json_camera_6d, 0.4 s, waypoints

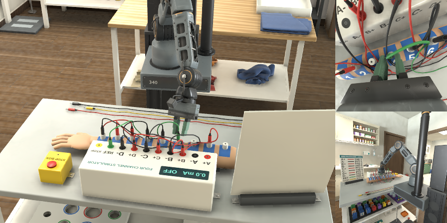R 42 70 1568, -18 98 4, -94 -18 29, 20. Base. Camera 1035, 0 -84 -54
{"arm": {"position": [0.042, 0.070, 1.568], "rotation": [-0.287, -0.018, -0.958, -0.941, -0.184, 0.285], "gripper": 0.020}, "base": [0.000, 0.000, 0.000]}

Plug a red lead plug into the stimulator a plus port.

{"arm": {"position": [0.036, 0.007, 1.573], "rotation": [-0.173, 0.088, -0.981, -0.966, -0.207, 0.152], "gripper": 0.020}, "base": [0.000, 0.000, 0.000]}
